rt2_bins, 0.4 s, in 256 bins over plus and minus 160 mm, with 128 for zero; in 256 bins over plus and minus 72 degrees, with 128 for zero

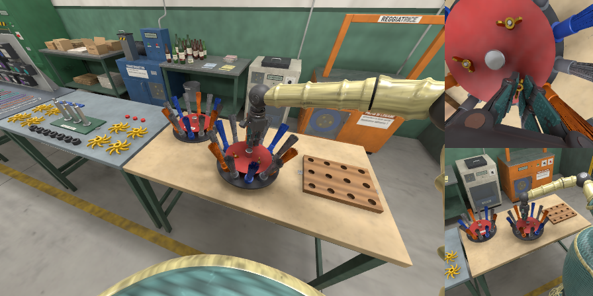R 748 53 130, 0 0 -100, 86 51 0, 12. Base. Camera 131 23 627, 72 21 -67, 28 -96 0

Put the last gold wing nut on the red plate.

0 128 129 121 128 128 128 255 128 128 128
